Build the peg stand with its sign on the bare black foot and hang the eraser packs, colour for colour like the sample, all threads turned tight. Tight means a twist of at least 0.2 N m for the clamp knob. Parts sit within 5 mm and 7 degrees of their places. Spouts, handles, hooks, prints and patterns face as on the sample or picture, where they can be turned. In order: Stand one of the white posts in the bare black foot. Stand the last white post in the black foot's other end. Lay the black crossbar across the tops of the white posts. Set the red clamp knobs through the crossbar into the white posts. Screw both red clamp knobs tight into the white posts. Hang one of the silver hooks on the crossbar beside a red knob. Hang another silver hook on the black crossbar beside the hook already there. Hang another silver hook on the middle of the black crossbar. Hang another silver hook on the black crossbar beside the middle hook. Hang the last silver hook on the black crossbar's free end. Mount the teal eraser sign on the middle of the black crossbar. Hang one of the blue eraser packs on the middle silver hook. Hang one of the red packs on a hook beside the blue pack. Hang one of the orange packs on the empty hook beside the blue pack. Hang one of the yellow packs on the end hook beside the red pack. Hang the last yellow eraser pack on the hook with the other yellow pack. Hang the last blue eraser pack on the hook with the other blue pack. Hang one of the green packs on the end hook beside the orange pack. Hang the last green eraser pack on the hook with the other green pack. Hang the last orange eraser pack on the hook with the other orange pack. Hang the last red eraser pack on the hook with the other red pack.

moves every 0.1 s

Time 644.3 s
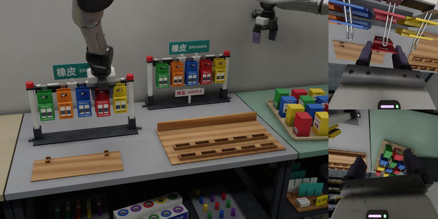C525 R622611668500600500585500553094e692561627 L446633555492594533597500524052e457529486

L497503513
L497504513
L496503514
L496503512
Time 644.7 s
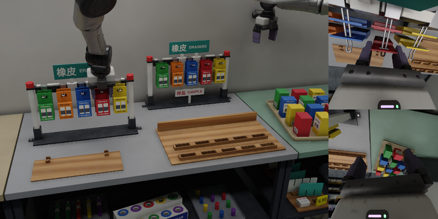C525 R622611668500600500585500553094e692561627 L445634561492594532597500524052e457532489

L498504509
L499503504
hold
hold
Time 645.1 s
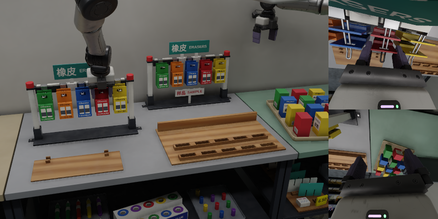C525 R622611668500600500585500553094e692561627 L444635563492594532597500524052e458534491

L500500500
L500500500500500500510
L500500500500500500505
hold
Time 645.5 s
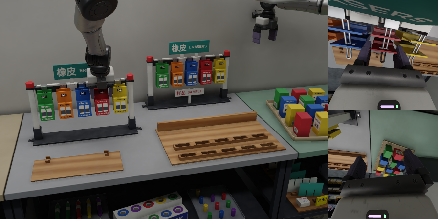C525 R622611668500600500585500553094e692561627 L444635563492594532597500524061e458534491

hold
hold
hold
L500499500
